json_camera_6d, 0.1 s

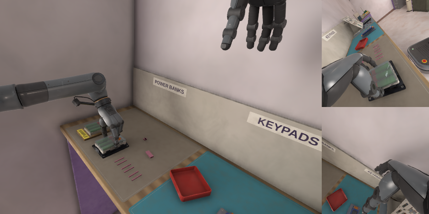R 166 -129 347, -7 91 42, 79 -21 58, 96, tips 17 -13 122, 29 106 124, 6 107 125, -18 107 121. L -202 131 700, -7 91 41, -80 -30 52, 42, tips 15 -9 123, 27 -88 125, 6 -45 63, -14 -43 56. Camera 457, 7 -91 -42
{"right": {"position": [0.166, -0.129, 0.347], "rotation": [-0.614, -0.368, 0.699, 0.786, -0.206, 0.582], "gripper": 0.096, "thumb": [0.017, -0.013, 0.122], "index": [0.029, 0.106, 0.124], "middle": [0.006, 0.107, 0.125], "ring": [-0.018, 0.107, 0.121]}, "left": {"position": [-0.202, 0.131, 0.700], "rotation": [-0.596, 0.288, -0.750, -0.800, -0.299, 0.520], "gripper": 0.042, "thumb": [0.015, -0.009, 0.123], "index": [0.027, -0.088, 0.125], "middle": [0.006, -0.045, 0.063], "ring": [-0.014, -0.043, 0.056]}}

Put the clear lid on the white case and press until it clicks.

{"right": {"position": [0.166, -0.129, 0.348], "rotation": [-0.614, -0.367, 0.699, 0.786, -0.206, 0.583], "gripper": 0.096, "thumb": [0.017, -0.013, 0.122], "index": [0.029, 0.106, 0.124], "middle": [0.006, 0.107, 0.125], "ring": [-0.018, 0.107, 0.121]}, "left": {"position": [-0.201, 0.131, 0.701], "rotation": [-0.593, 0.289, -0.751, -0.801, -0.299, 0.518], "gripper": 0.043, "thumb": [0.015, -0.007, 0.123], "index": [0.027, -0.090, 0.125], "middle": [0.006, -0.045, 0.063], "ring": [-0.014, -0.043, 0.056]}}
